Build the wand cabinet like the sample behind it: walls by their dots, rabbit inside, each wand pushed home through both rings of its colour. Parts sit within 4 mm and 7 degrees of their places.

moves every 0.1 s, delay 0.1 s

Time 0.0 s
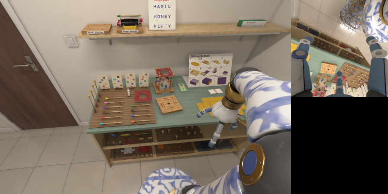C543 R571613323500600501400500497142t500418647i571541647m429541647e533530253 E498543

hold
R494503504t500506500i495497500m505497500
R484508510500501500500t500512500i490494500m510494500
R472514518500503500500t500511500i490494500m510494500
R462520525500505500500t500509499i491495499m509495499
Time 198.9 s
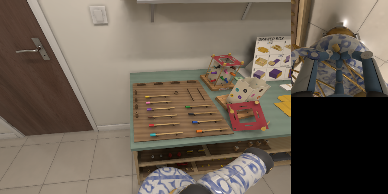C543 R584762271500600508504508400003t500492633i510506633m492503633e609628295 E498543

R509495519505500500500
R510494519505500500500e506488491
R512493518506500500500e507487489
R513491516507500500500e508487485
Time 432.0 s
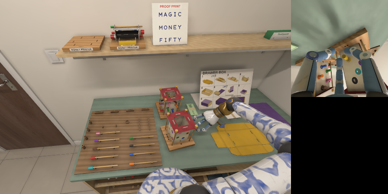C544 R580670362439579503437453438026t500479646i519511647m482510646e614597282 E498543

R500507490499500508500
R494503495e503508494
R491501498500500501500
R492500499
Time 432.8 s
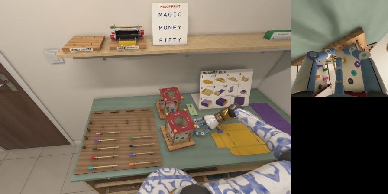C544 R576672359433574503440448439024t500479646i518510647m484508645e615601280 E498543

R492500499m495505503
R492500500m495506503
Rm495506503
R497499500m495506502
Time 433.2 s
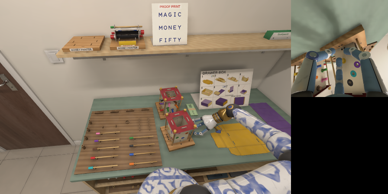C544 R573672359433574503440448439025t500479646i518510647m483510647e615601280 E498543

hold
R499500500
hold
hold
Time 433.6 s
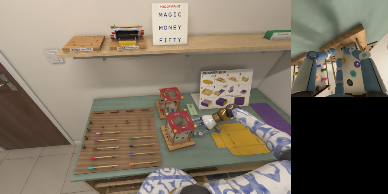C544 R573672359433574503440448439027t500479646i518510647m481512647e615601280 E498543

R506498500498500500500t500496500i504502500m494505501
R513495501494501500500t500495500i505503500m492506501
R514483501487504499500m495503500
R510468501480507498500m500499499
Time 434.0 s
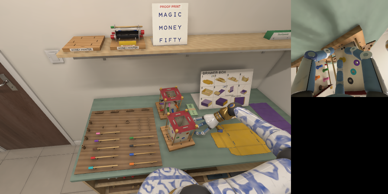C544 R577669359433574497439443446038t500474646i522513647m474516648e614599283 E498543

R504455500475509496500m503497499
R499449499474510494500
R492447497473511492500
R484450494472511490500
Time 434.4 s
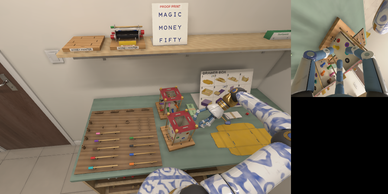C544 R577648358438575479427434480037t500474646i523513647m477514647e605584292 E498543

R474458492472512487500e474468517
R465466489473513484500
R458476486474513483500
R454484486476513482500
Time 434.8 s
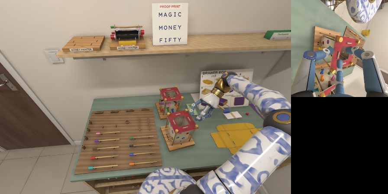C543 R563633353449576460414452518037t500474646i523513647m477514647e593569298 E498543

R452491486478513480500
R450496484480513478500
R451500484484513477500
R450503484486513475500
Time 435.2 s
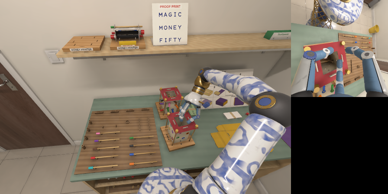C544 R543631346464576446411490545037t500474646i523513647m477514647e578558303 E498543

R450505484487514475500e464485511
R451507484489514475500e466489511
R452509484492515473500e463490511
R452510484494515473500
